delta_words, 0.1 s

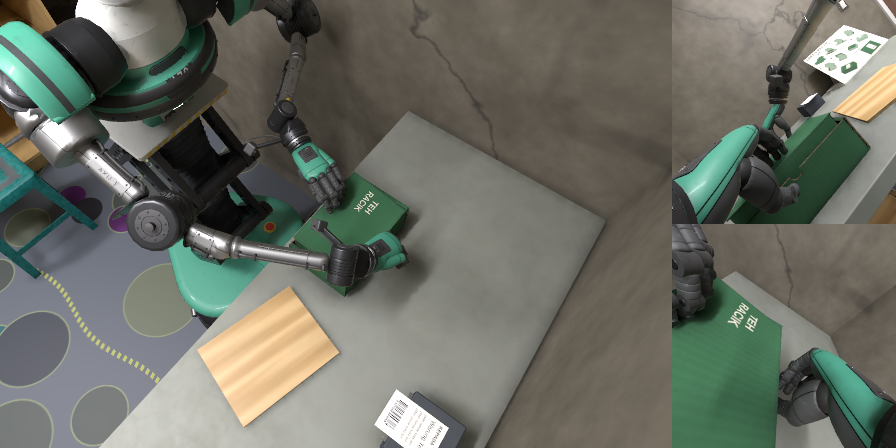R 111 900 400, 11 99 9, 78 -14 61, 10, tips 15 34 124, 21 59 125, 4 59 125, -13 60 122, -27 62 109. L -19 866 526, 36 82 -45, -41 57 71, 44, tips 15 -19 124, 20 -80 125, 4 -78 124, -13 -73 122, -27 -75 109. Base. Camera 1755, 1 88 48, 100 -1 0

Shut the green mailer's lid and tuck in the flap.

R right 0 close 1t500501499i500500501m500500500r500500500l500500500 L left 3 down 5 away 3 tipnear 1 cw 1 tipleft 2 open 11t500508501i501493500m500491501r500489500l500493500 B500500500
